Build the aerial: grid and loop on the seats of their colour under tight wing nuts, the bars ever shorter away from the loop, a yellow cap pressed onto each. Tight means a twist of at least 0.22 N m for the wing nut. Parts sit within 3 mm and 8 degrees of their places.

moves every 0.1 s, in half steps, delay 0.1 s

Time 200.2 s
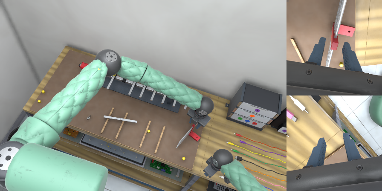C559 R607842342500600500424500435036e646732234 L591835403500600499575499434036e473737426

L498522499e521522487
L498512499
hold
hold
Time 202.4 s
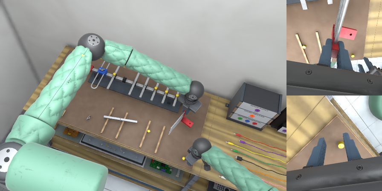C559 R585852360500600500424500435036e646739265 L572811415501600500578499438011e451719437

R465518523 L411452551501494502500
R477512513 L409458552501494502500e416484521
R489504505 L407464553500494500500e420488518
L407468553498494501500e417490514
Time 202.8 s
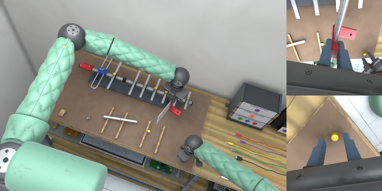C559 R579856364500600500424500435036e644742272 L552803427500600500581500442011e430713442

L408472554498494501500e415492510
L406474557500494500500e417496508
L402474558500494500500e412498505
L402478556501494502500e415500502
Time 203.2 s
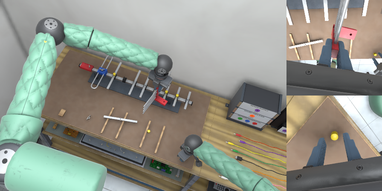C559 R580855364500600500424500435036e644742272 L533797439501600499584499445011e409710444

L404482556501494502500e418502499
L404482556500494500500e422502496
L406486555500494500500e423504494
L402488558500494500500e424506491
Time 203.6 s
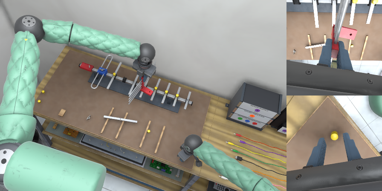C559 R580855364500600500424500435036e644742272 L513795451500600500586500449011e389709443

L404488558500494500500e430510489
L404490556500494500500e431508487
L404492556500494500500e435510486
L402492556501494502500e439510485
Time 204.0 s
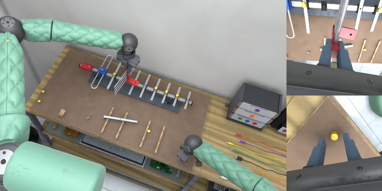C559 R579855364500600500424500435036e644742272 L492793464501600499588499453011e370710439

L404496556501494502500e443512484
L404496556500492500500e442512482
L404498558500492500500e444514481
L408498554502494499500e451512481
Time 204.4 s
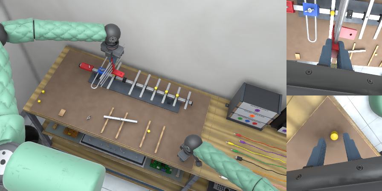C559 R579855364500600500424500435036e644742272 L472793476500600499590499457011e354711434

L406502555500494500500e459512483
L404502556500494500500e461512482
L407506553501494502500e466516485
L406510555501494502500e471518488
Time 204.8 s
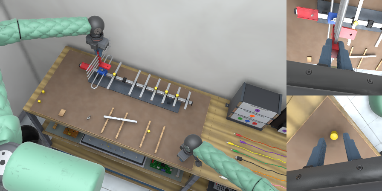C559 R579855364500600500424500435036e644742272 L452794489500600499592499461011e342714428

L408516554501494502500e476518488
L411520551502494499500e478516488
L423524544502494499500e488514493
L436526536
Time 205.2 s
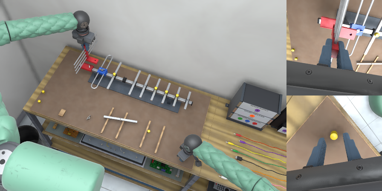C559 R579855364500600500424500435036e644742272 L433800500500600499594499466011e334717423

L463526522501498502500
L481520508
L496508499
hold
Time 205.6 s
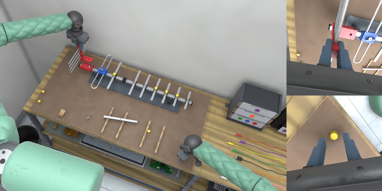C559 R579855364500600500424500435036e644742272 L427805503500600499594500466011e333719423

hold
hold
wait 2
R503498495 L505494496
hold
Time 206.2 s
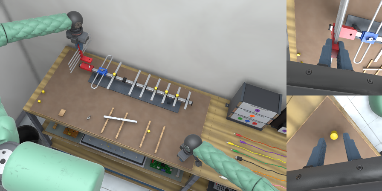C559 R579855364500600500424500435036e644742272 L427805503500600500594500466011e333719423

hold
L501496496
hold
hold
R499504498 L500498492
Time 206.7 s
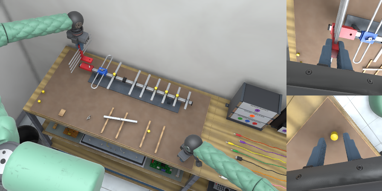C559 R579855364500600500424500435036e644742271 L428805503500600500594500466011e333719423

R499512498 L498500486
R501518498 L495504483
R501520498 L495508483501498498500
R499518498 L496512487
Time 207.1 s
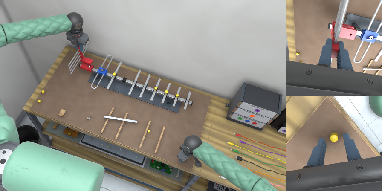C559 R580858364500600500424500435036e644744272 L427806501500600500594500467011e331720422

R499512496 L499512488
R501504498 L500510492
R501500498500500500464 L501510496
R501498498 L501510498
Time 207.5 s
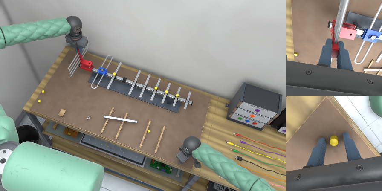C559 R579861364500600500424500435036e644745273 L427809500501600500594499467011e331721421

L501512496
L501512496
L499514498e526502517
L499514498500504500500
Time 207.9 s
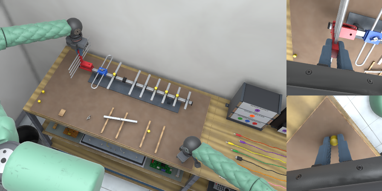C559 R579861364500600500424500435015e644745273 L427813500501600500594499467011e331721422

L501512498
L501506496500498500500
L500498494500490500500
hold
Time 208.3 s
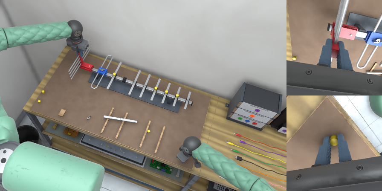C559 R579861364500600500424500435015e644745273 L426816500501600500594499467011e332722422

hold
L501496496500500500500
L501498498500504500500
hold
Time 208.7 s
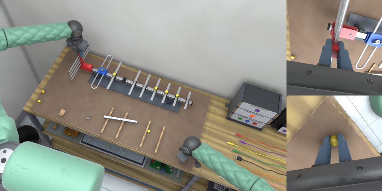C559 R579861364500600500424500435015e644745273 L426816499501600500595499468011e332722422

L499498498
hold
hold
R500488500 L501498498501500502514
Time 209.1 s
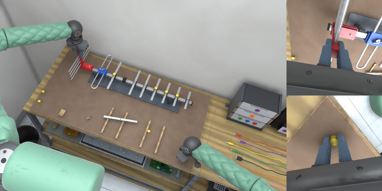C559 R579861364500600500424500435015e644745273 L426816500501600500594499467011e332722422

R502476508e498490515
R503462524e497482526
R505452544500502500500e495478539
R507444565500506500500
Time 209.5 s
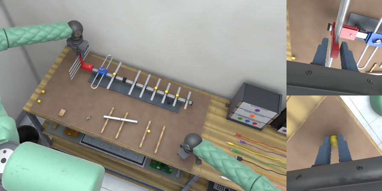C559 R580854369500600500424500435015e644741276 L426817500500600500594500467025e332722423

R507444581500506500500 L499494498
R508444589500506500500 L499486496
R509446593500506500500e482484572 L501472496
R511450593502506499500e478482575 L501450496
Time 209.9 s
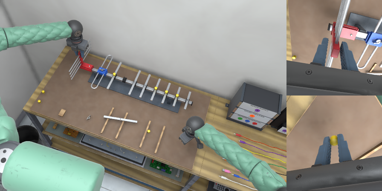C559 R582843388500600500421500439015e641737288 L426814500500600500594500467025e331721422

R511454593502506499500 L498434492500502500510
R509456595502506499500 L487428483500504500500
R509458595500506500500 L473434471500506500500
R510460597500508500500 L456456457500510500500e468494476
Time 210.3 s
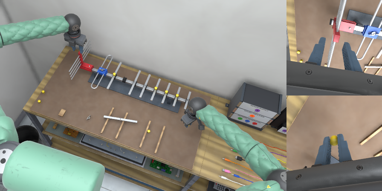C559 R584834409500600500418500443015e636734302 L423801497500600500594500465035e326719418

R510462597502508499500 L444484444500514500500e457504467
R509468600502506499500 L435510434500518500500e448512457
R511474599502506499500 L430528431500518500500
R509484587502506499500 L432540433498518501500
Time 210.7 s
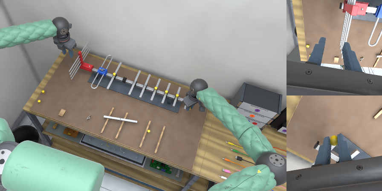C559 R586827431500600500415500447015e629733317 L410802484501600500589500454035e312721406

R509494572502506499500 L435548434498518501500
R507506546 L439552435500516500500
R506512519 L440556439500516500500
R504508505 L440558439500516500500
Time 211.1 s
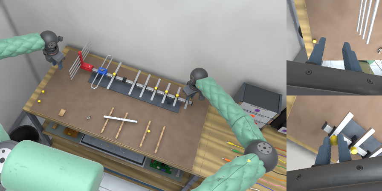C559 R587828443500600500414500449015e623735325 L396814471500600500582500443035e300726393

L440560439500514500500
L441564440500514500500
L441566442500514500500
L444568446500514500500
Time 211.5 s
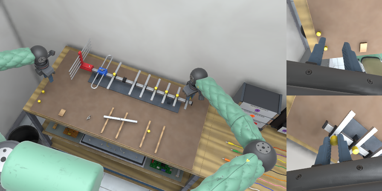C559 R587828443500600501414500449015e623735326 L383828459501600500575500434035e292729381

L447570447501514502500
L449572448501514502500
L452568452500512500500e494508485
Re488502516 L460564458500510500500e498510492
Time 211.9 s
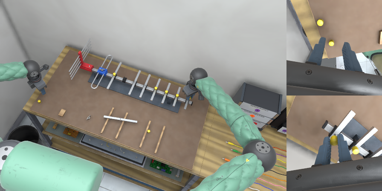C559 R587829443500600500414500449015e623736326 L372845449500600500568500427035e287730374

L469556467500508500500e504506507
L482540480500506500500e510498520
L490526486
L498510494
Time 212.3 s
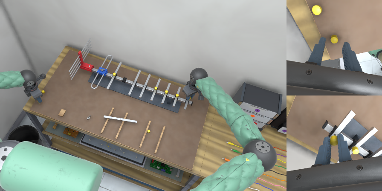C559 R587829443500600500414500449015e623735326 L367854444500600500565500424035e287731373

hold
hold
L499496496
hold
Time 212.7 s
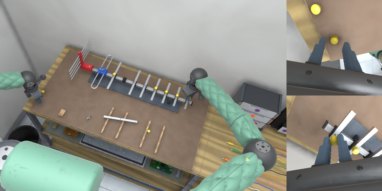C559 R587829443500600500414500449015e623735326 L367855444500600500565500424035e287731373

hold
R498502499 L501502498
R496508501 L501510498
R499512502 L501518498
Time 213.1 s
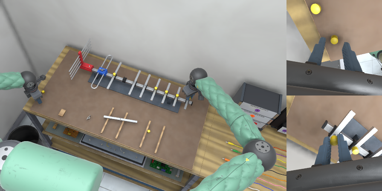C559 R586830443500600500414500449015e622735327 L367856444500600500565500424035e287731374

R499512502498502501500 L501522498
R498510499 L501516498
R499508496500500500500 L501510498
R501508496
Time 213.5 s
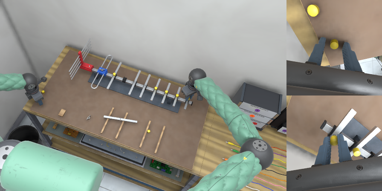C559 R586833444500600499414500450015e621737328 L368861444500600499565500424035e289731377

R501508496 L499496498500500500464
R499510498 L499496498
R501510498
hold
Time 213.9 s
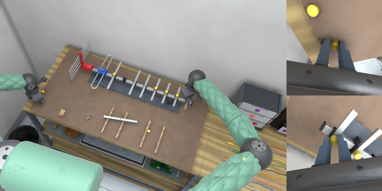C559 R586835444500600500414500450015e621738328 L367861444500600499565499424015e289731377

R501502496
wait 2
R501500496500500500512 L501486498
L503472497
L510450499
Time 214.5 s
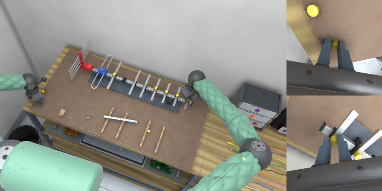C559 R586836444500600500414500450026e621739328 L367859444500600499565500424015e288731376

R501496498 L519430501
L539416505500504500500
R501494498 L556414506500506500500
R501488498 L574422511500506500500
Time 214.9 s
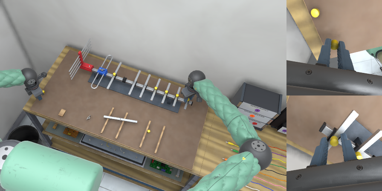C559 R586835444500600500414500450027e621738328 L373845445500600500564500423015e287730374

R499478498 L586434514500508500500
R491462492500496500500 L592446516500508500500
R480450483500492500509 L599454517500508500500
R460456464500484500500 L601464516500510500500
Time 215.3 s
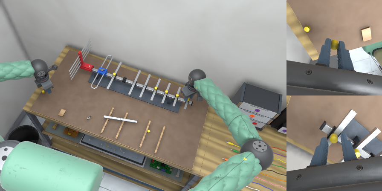C559 R585830443500600500415500448027e622735327 L392832449500600500560500420015e294729386

R438470447501478502500 L603468515500510500500
R427490438501472502500 L603474515500508500500e575492592
R420504434500470500500 L605478517502508499500e584488594
R418518433500470500500e495508506 L608482518502510499500
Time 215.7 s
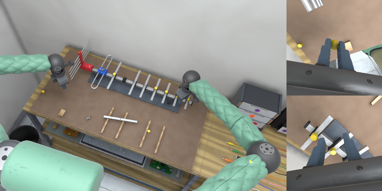C559 R572826432500600500425500434036e625732323 L414826453500600500554500416015e308728403

R421524436500470500500e494510508 L606486519500510500500e590494586
R420530434500470500500e493514511 L610490518500510500500
R420538434500470500500 L610494518500510500500
R426540439500472500500 L608490518500510500500
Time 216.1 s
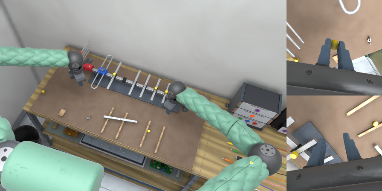C559 R554832419501600501441501419036e625734323 L437825457499600500548500412015e327727419

R428546440499472502500 L605494517500510500500e603496567
R430554441499474502500 L607496516501510498500e609498564
R436560446500476500500 L608498518501510498500
R448560459500480500500 L608502518502510499500
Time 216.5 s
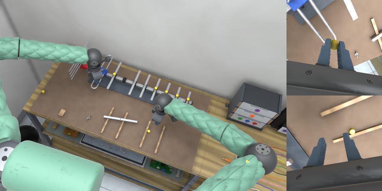C559 R539843407500600500459500409036e623741325 L460824462500600499541500409015e347726431

R464554471500488500500 L605502517500508500500
R480544481500494500500 L607504516500508500500e617514543
R493528490 L608504518502510499500e615510537
R499510496 L605506517502510499500e618512532
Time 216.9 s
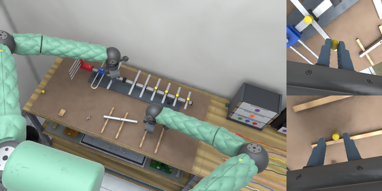C559 R533854402500600500466500406036e620746328 L482825466499600499535499406015e369727439

L603510515500510500500e616520526
R501496498 L592506514500508500500e601520518
R501496498500498500500 L579504512501506498500e589520513
L554504507501504498500
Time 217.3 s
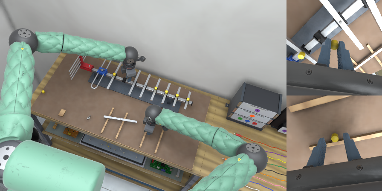C559 R533855402500600500467500406036e620746328 L503828470499600499529499404015e388729443

L532502503502504499500
L515496500
hold
hold
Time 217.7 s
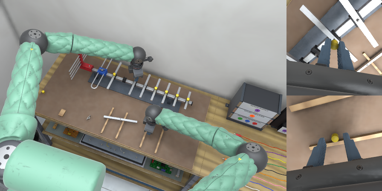C559 R532855402500600500467500406036e620747328 L510829471500600500526500404015e393730444

hold
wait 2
L499498498
hold
hold
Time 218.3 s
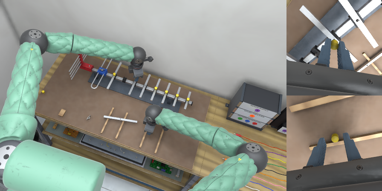C559 R533855402500600500467500406036e620747328 L509829472500600500526500404015e393730444

hold
R499504496 L497500497
R499512496 L494504495
R499518498 L494508493
R499520498 L496510493
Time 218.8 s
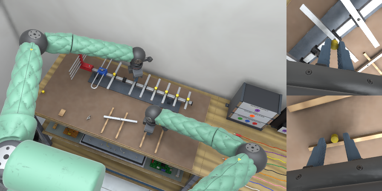C559 R532857402500600500467500406036e619748328 L509830471500600500526500404015e392731444

R501518498 L498510494
R501512498 L501510496
L501508498
R499498496501500502464 L501508498
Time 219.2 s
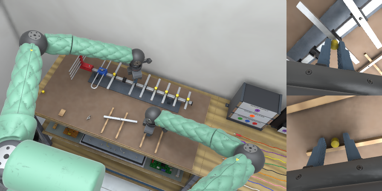C559 R532861402500600500467500406036e619750328 L508833471500600500526500404015e392732444

L499508498
L499510496
hold
L499500498
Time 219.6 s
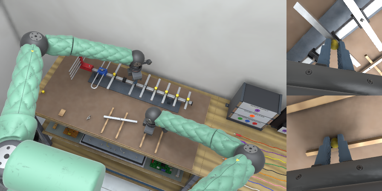C559 R532861402499600500467500406015e619750328 L508835471500600500526500404015e392734444

hold
hold
L499500498500498500512
hold
hold
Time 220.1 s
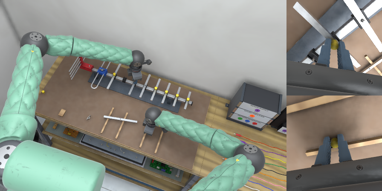C559 R532861402499600500467500406015e619750328 L508835471500600500527499404020e392734444

hold
L501496496
hold
hold
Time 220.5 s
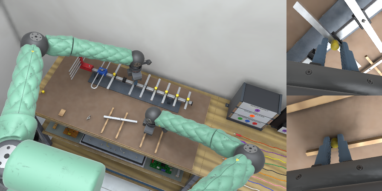C559 R532861402499600500467500406015e619750328 L508836471500600500527500404027e392734444

hold
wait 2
R499492498 L501492498
R499482498 L501482498
R501464504502502499500 L496470493e509490502
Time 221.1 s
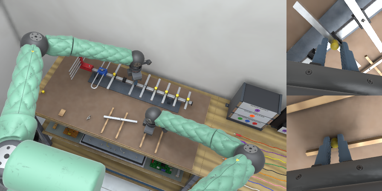C559 R532860402499600500467500406015e619750328 L508835471500600500527500404027e392733444

R500442513502504499500e499472511 L488460487500498500500
R496426530500508500500e492464521 L474462476500492500500
R494416552500510500500 L453476460500484500500
R491420567500514500500 L435494448500478500495
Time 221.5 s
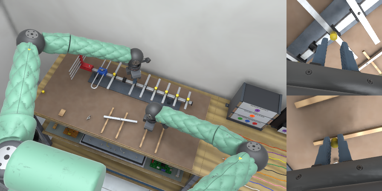C559 R532848407499600501463500407015e619742331 L504828468500600500531500405027e385729443

R490426580499518498500 L424508439500476500500e440506488
R490438586500518500500 L421518436500476500500e440506487
R490444595500518500500 L420522434499476502500
R492454594500520500500 L422524435499476502500
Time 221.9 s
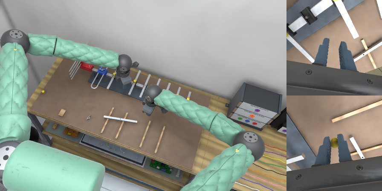C559 R530833425500600500452500412015e612737340 L488831455501600500547500412022e368729439

R493460596502522499500 L424526435500474500500
R490466601502522499500e435500563 L422530435500474500500e439520476
R488474601502520499500e428504565 L422530435500476500500e445518477
R490486593502520499500 L425530437498476501500e447516476
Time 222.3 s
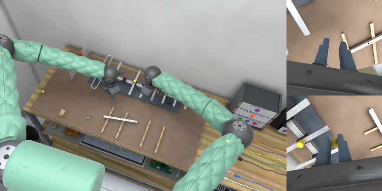C559 R528826447500600500439500421015e600735351 L471837442500600500563500422022e353732434

R493500583502518499500 L422534435498476501500e448520474
R495510560502512499500 L428532440500476500500
R497518532 L425538437501476502500
R501514510502502499500 L433534443501480502500
